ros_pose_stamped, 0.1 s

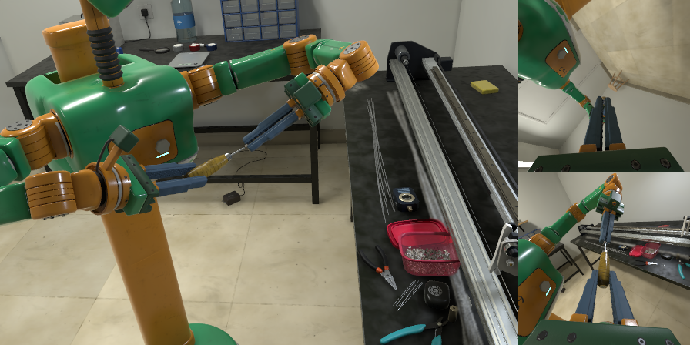R 322 2 294, -17 92 -36, 91 0 -41, 19. L 327 118 310, -26 -86 -43, 74 11 -67, 3. Camera 887 -262 661, -70 49 -52, 61 79 -9
right_pose: {position: {x: 0.3225, y: 0.0018, z: 0.2936}, orientation: {x: -0.658, y: -0.499, z: -0.254, w: 0.503}}
right_gripper: {position: 0.0194}
left_pose: {position: {x: 0.3269, y: 0.1184, z: 0.3099}, orientation: {x: 0.419, y: 0.736, z: -0.520, w: 0.116}}
left_gripper: {position: 0.0030}

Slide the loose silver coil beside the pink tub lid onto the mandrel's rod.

right_gripper: {position: 0.0002}
left_pose: {position: {x: 0.3286, y: 0.1188, z: 0.3088}, orientation: {x: 0.419, y: 0.736, z: -0.520, w: 0.116}}
left_gripper: {position: 0.0000}
